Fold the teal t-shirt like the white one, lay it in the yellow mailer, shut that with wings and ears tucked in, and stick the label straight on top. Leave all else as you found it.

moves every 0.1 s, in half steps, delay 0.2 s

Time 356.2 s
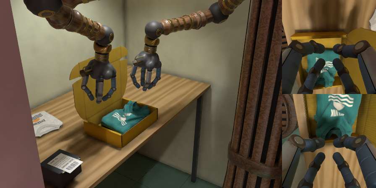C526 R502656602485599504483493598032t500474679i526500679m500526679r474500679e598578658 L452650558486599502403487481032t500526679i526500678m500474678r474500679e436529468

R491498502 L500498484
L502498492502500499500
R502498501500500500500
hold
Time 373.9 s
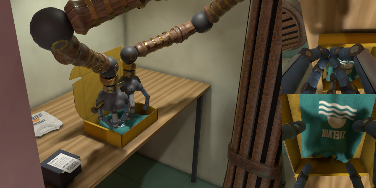C526 R486682596498600501482499598135t500423679i578500679m500577679r423500679e578585640 L472673542504599515402507482012t500516678i510500679m499485679r489500680e445545448

R502456499t500504500i497500500m500497500r502500500 L491474487498500501500m500504499r502499499
R502456499t500507499i488500499m500488498r512500498 L489472489m500505499r502499499
R502456499502500501500t500501500i498500500m500499500r502500500 L487474488498500501500t500501500i498499499m500505499
R503456497t500504500i497500500m500497500r503500500e494482513 L487476486
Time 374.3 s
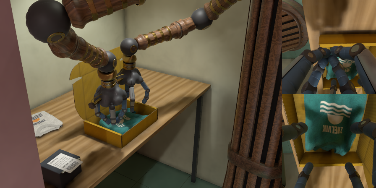C526 R486672595498600502481498598123t500429679i571500679m500572679r429500679e578583643 L469667539503599514402505482013t500519679i509500680m499486680r490500680e444539446

R503456497499500502500t500508499i491500499m500490499r509500499e492482512 L485476486t500496498i492499495m500507494r506498495
R503458497t500502500i498500500m500497500r503500500 L485476488498500501500t500486492i478499485m500521484r520498485
R504460495t500504500i495500500m500495500r505500500 L485478488t500478486i466498473m500533473r532498474
R503464497502500501500t500504500i495500500m500495500r505500500 L485482488t500480487i467498474m499532475
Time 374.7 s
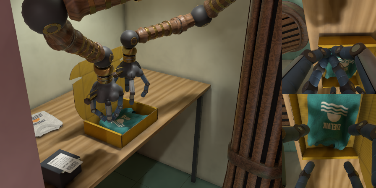C526 R486664595497600502481497598113t500434679i566500679m500566679r435500679e578580645 L466662537503599513402505482012t500519678i508501680m499487680r490500679e444534444

R503466497t500512498i484500497m500484497r516500497 L483482485499500502500t500488493i476499483m499523484r522498484
R503468497t500503500i497500500m500496500r503500500 L485484488498500501500t500495497i485499490m499514491r513498491
R504470495t500503501i498500501m500498501r502500501e490486506 L489486489t500501500i494500496m499505497r504498497
R503474497t500500501i499500501m500499501r501500501e490486506 L488488490t500504501i498500498m499501498r501499499
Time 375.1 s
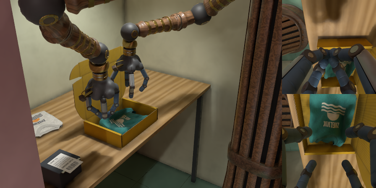C526 R486655594496600503481497598091t500443677i554500677m500554677r447500677e577578647 L461658533501599511402503482005t500514676i506501678m499489678r492501677e444527442

R502482499t500509498i486500497m500486497r514500497e493490502 L491492493m499502498r501499499
Rt500501500i499500500m500499500r501500500
R504498499t500500501i503500501m500504501r496500501 L502498499t500496498i491500495m499509495r508499496
Ri508500502 L504498499499500502500t500486493i478500485m499522486r521499486
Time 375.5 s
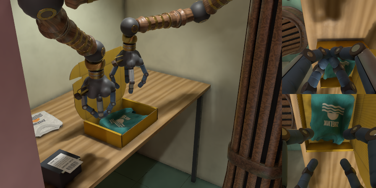C526 R486651593496600503481497598081t500447678i548500677m500548677r453500677e576576648 L459656532501599511402503482012t500518677i507501678m499486678r490501678e444525441

Lt500478486i466500473m499533474r532498474
Lt500485490i473499480m499526481r525498481
Lt500492495i482499488m499517489r517498489
Lt500499498i491499494m500508495r507498495
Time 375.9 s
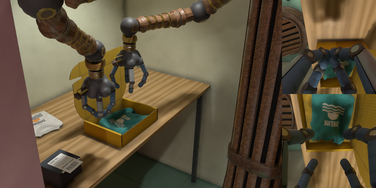C526 R486651593496600503481497598090t500445679i555500679m500555679r446500679e576576648 L459656532501599511402503482006t500514675i506501677m498489676r492502676e444525441

Lt500504501i500499499m500499500r499498500
Lt500504501r499498500
Li499499499
Lt500497499i492499496m500507496r506498496
Lt500487493i479499486m500521486r520498486
Lt500478486i468499474m499532475r531498475
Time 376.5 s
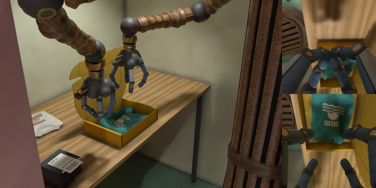C526 R486651593497600503481497598090t500445679i555500679m500555679r446500679e576576648 L459656532501599511402503482013t500519676i508501677m498486677r489501677e444525441

Lr530498476
R500502500 L506500502t500506504i513499503m499491503r488498504
R499512498 L509504505
R497520495 L514508510501500498500
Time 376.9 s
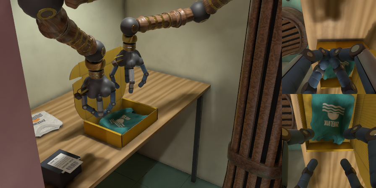C526 R485651593496600503481497598090t500445679i555500679m500555679r446500679e576576648 L459656532501599511402503482006t500514675i506501676m498488676r491501675e444525441

R495526495 L515512512t500501501i507500502m500496502r494499502
R493530496 L517514513502500501500t500498500i501500501m501499501r500500501
R493534494 L520516512502500501500t500497500i499500500m501501500
R493536494e488506484 L520518512502500499500t500497500i498500500m501497500r503500500
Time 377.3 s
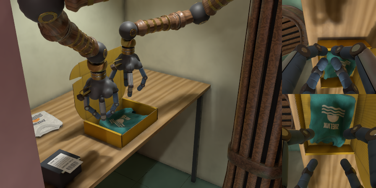C526 R484657592497600503481497598090t500445679i555500679m500555679r446500679e575578645 L461659534502599511402504482019t500519678i518500679m497480679r480499679e444529443

R493538494498498499500 L519520514t500501500i500500499m501499499r500500499
R493538496 L519520514502500499500t500494496i489500494m501510494r511500493
R493542494 L520522516t500486491i477500485m501524486r523500485
R493542494 L520524516t500478485i467500476m501534477r533500476
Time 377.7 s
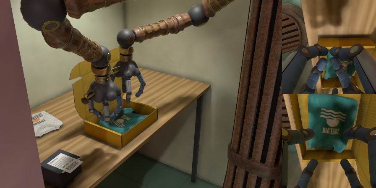C526 R482666591498600502481498598090t500445679i555500679m500555679r446500679e573580641 L465664537503599513402505482016t500516678i515500678m499481677r484499678e444534445

R495544495500500500500e487510480 L519524514502500501500t500483489i475500481m500526482r525500482
R495544495e487508480 L518524511502500499500t500490494i484500489m500516490r515500490
R497542497498500499500e489510478 L515524512502500499500t500496498i492499495m499508496r507500496
R497542497e491512479 L515524512502500499500t500502501i501499501m499499501r498501501
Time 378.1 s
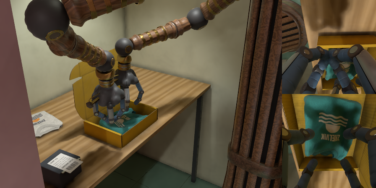C526 R480674590498600502481498598090t500445679i555500679m500555679r446500679e572582638 L468669540503599514402506482003t500511675i508500674m499489674r491500673e444540447

R499542498e489510478 L516526511t500505502i505499503m499495503r494501503
R499540498 L516526511502500499500
R499538498500500500500 L512524510i503499501
R501536498 L510522509502500501500t500493496i490500494m500510494r510500494
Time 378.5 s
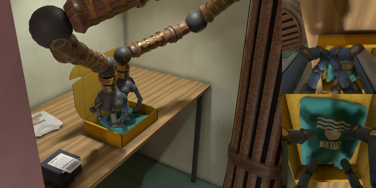C526 R478685589499600501481499598090t500445679i555500679m500555679r446500679e570585633 L471675543505599515402508482012t500516677i512499676m499485676r486501676e446547449

R501532498 L511520507502500501500t500483490i477500484m500524484r524500484
R501528498 L509518507t500479486i470500478m501530478r530499478
R501526498498500499500 L509518507502500501500t500486492i480500486m501521486r520499486
R502518501 L507512504t500493495i489501492m501512492r512499492
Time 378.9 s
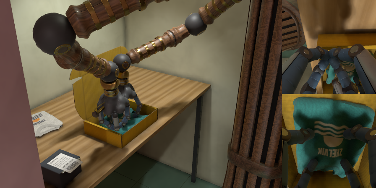C526 R478693589499600501481499598090t500445679i555500679m500555679r446500679e569588629 L473680544505599516402508482003t500512675i507500674m498489674r491501674e447551451

R502508501 Lt500499499i497501498m500503498r503499498
Lt500505502i506501503m500495503r494499503
Li506501503m500495502
hold
